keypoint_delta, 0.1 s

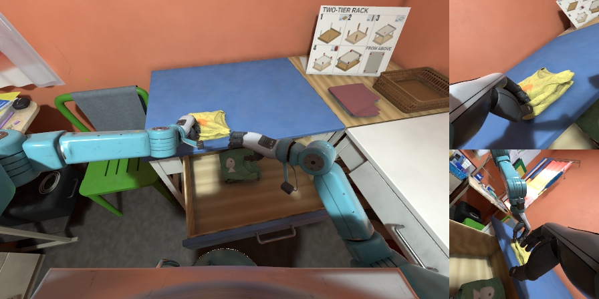R 48 430 294, -40 86 32, -74 -51 44, 48, tips 15 15 125, 21 78 126, 4 79 125. L -107 478 405, 21 94 27, 4 26 -96, 0, tips 17 -41 123, 22 -56 125, 4 -53 124. Base. Head 0 55. Camera 1290, 0 82 57, 100 0 0

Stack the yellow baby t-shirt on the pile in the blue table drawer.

R489500513510504493498504493t500500500i500499500m500500500 L486501477500499500500499500t502470484i498521490m500508496 B500500500
